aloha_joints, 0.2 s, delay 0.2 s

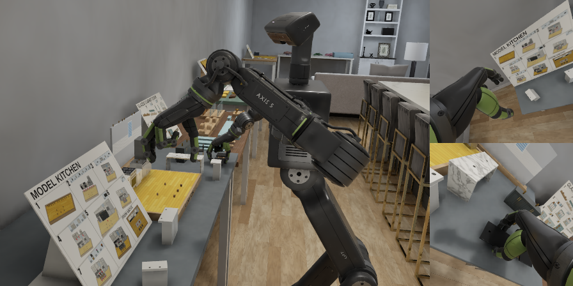R joints 77 104 -115 118 40 -22 46, 324 -462 -6, 4 0 -100, 100 -2 4, 46, tips 15 16 124, 24 76 125, 7 76 125, -10 40 59, -21 41 54. L joints 95 109 -59 116 93 -88 18, 299 498 318, -1 0 -100, -98 -17 1, 73, tips 15 -3 125, 24 -91 126, 7 -91 125, -10 -40 66, -21 -39 60. Torso joints 457. Base. Camera 90 1333 598, 13 -95 -28, -99 -15 4
[1.664, 1.898, -1.024, 2.030, 1.627, -1.544, 0.316, 0.76, 0.015, -0.003, 0.125, 0.024, -0.091, 0.126, 0.007, -0.091, 0.125, -0.010, -0.040, 0.066, -0.021, -0.039, 0.060, 1.346, 1.823, -2.001, 2.061, 0.698, -0.377, 0.810, 0.47, 0.015, 0.016, 0.124, 0.024, 0.076, 0.125, 0.007, 0.076, 0.125, -0.010, 0.040, 0.059, -0.021, 0.041, 0.054, 0.457, 0.000, 0.000, 0.000]

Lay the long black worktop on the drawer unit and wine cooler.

[1.664, 1.898, -1.024, 2.029, 1.627, -1.544, 0.316, 0.76, 0.015, -0.003, 0.125, 0.024, -0.091, 0.126, 0.006, -0.091, 0.125, -0.010, -0.040, 0.066, -0.021, -0.039, 0.060, 1.296, 1.857, -1.900, 2.095, 0.808, -0.408, 0.719, 0.32, 0.016, 0.027, 0.122, 0.023, 0.071, 0.125, 0.006, 0.071, 0.124, -0.010, 0.041, 0.056, -0.021, 0.042, 0.051, 0.457, 0.000, 0.000, 0.000]
